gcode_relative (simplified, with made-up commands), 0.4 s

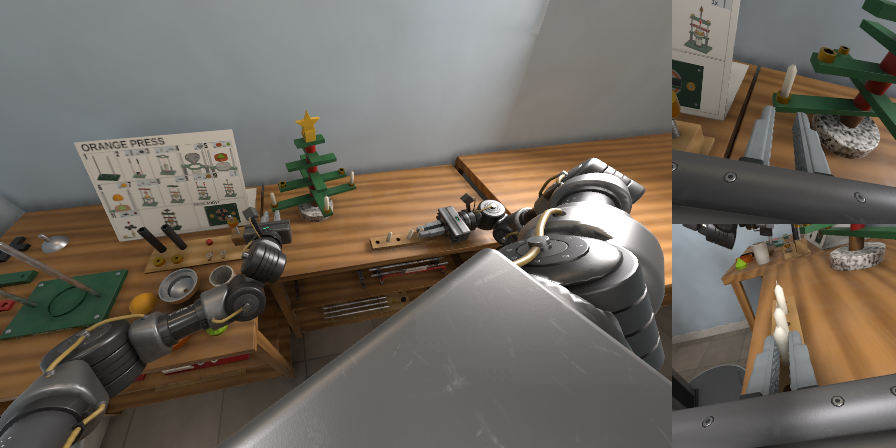R 334 -504 40, 38 90 -19, 92 -39 0, 11. L 585 -123 110, 88 -37 -31, -39 -92 0, 20. Camera 115 -42 592, 54 -35 -76, -54 -84 0

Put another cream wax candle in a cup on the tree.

T1 G91 G1 X2.6 Y-0.1 Z21.1 A0.0 B0.0 C0.0 S6.9
T2 G91 G1 X0.1 Y0.2 Z0.0
